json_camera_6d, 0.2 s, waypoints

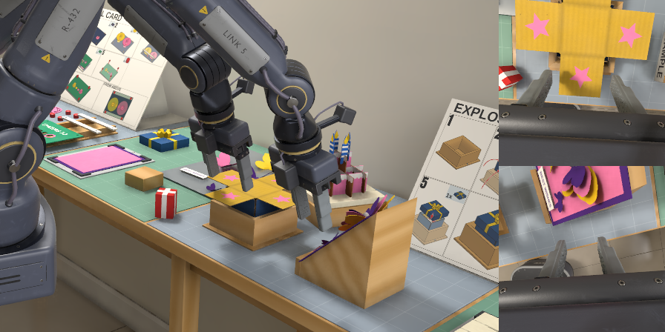R 100 78 1200, 20 84 50, 58 31 -76, 42. L -36 19 1408, 17 82 54, 70 28 -65, 79. Camera 613, 6 -94 -33
{"right": {"position": [0.100, 0.078, 1.200], "rotation": [0.792, -0.440, 0.423, 0.576, 0.310, -0.756], "gripper": 0.042}, "left": {"position": [-0.036, 0.019, 1.408], "rotation": [0.688, -0.494, 0.531, 0.705, 0.280, -0.652], "gripper": 0.079}}

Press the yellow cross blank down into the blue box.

{"right": {"position": [0.101, 0.079, 1.201], "rotation": [0.792, -0.440, 0.423, 0.576, 0.309, -0.756], "gripper": 0.042}, "left": {"position": [-0.033, 0.012, 1.409], "rotation": [0.688, -0.495, 0.531, 0.705, 0.280, -0.652], "gripper": 0.079}}
